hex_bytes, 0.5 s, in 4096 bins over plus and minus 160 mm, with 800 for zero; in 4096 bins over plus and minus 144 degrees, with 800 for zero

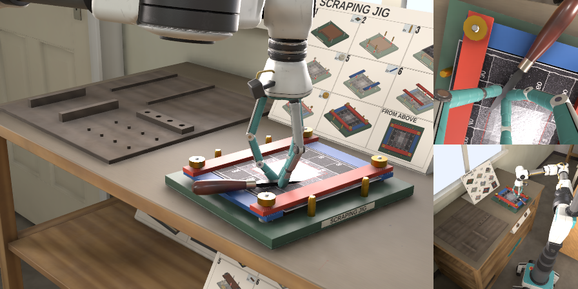R 102 459 1041, -3 100 -1, -38 -1 93, 6, tips 0 -13 199, 2 6 199, -8 5 199. Base. Camera 508, 0 36 93, 100 0 0

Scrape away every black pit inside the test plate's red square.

8028368018047FF7F3FFF8008008008008008008008008007FA8037FF
